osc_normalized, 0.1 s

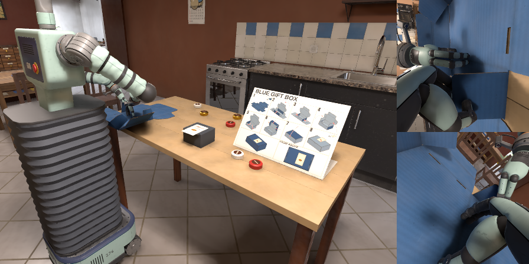R 383 40 18, 1 4 -100, 16 99 4, 69, tips 13 -1 104, 18 80 105, 3 81 105. L 447 157 54, 59 -16 -79, 34 94 7, 0, tips 17 -31 89, 16 -43 93, 5 -37 53. Base. Camera -392 -1217 545, 68 61 -41, 67 -74 1

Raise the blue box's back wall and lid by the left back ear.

[0.000, 0.000, 0.000, 0.000, 0.000, 0.000, -0.74, 0.000, 0.000, 0.000, 0.000, 0.000, 0.000, 0.000, 0.000, 0.000, 0.077, -0.015, 0.000, -0.001, 0.002, -0.085, 1.00, 0.000, 0.000, 0.000, 0.000, 0.000, 0.000, 0.000, 0.000, 0.000, 0.000, 0.000, 0.000]
